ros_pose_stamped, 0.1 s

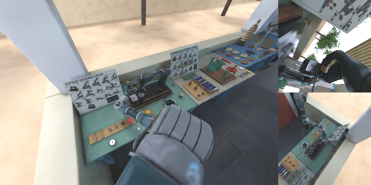R 426 -530 185, -45 -89 2, 88 -44 17, 19, tips 15 29 124, 24 62 126, 6 65 126, -10 40 66, -21 39 59. Base. Head -57 50. Camera 95 -69 797, 35 -53 -77, -84 -55 0
pose: {position: {x: 0.4259, y: -0.5296, z: 0.1854}, orientation: {x: 0.625, y: 0.317, z: -0.574, w: 0.424}}
gripper: {position: 0.0194}
thumb: {thumb_x: 0.0151, thumb_y: 0.0289, thumb_z: 0.1242}
index: {index_x: 0.0240, index_y: 0.0616, index_z: 0.1258}
middle: {middle_x: 0.0063, middle_y: 0.0649, middle_z: 0.1256}
ring: {ring_x: -0.0099, ring_y: 0.0405, ring_z: 0.0662}
little: {little_x: -0.0215, little_y: 0.0388, little_z: 0.0594}
base: {forward: 0.0000, left: 0.0000, turn_left: 0.000}
head: {pan: -0.990, tilt: 0.875}

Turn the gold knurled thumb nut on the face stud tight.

pose: {position: {x: 0.4256, y: -0.5296, z: 0.1853}, orientation: {x: 0.625, y: 0.317, z: -0.574, w: 0.424}}
gripper: {position: 0.0016}
thumb: {thumb_x: 0.0171, thumb_y: 0.0519, thumb_z: 0.1162}
index: {index_x: 0.0223, index_y: 0.0498, index_z: 0.1212}
middle: {middle_x: 0.0055, middle_y: 0.0525, middle_z: 0.1197}
ring: {ring_x: -0.0099, ring_y: 0.0405, ring_z: 0.0635}
little: {little_x: -0.0204, little_y: 0.0388, little_z: 0.0568}
base: {forward: 0.0000, left: -0.0001, turn_left: 0.000}
